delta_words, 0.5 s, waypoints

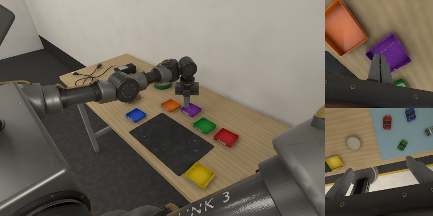R 331 351 260, 0 100 0, 66 0 -75, 110. L 89 594 826, 0 100 -1, 99 0 -13, 1. Camera 633, -3 59 81, 100 6 0

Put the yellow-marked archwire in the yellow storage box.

R right 0 L left 2 up 62 near 12 tipaway 1 open 2
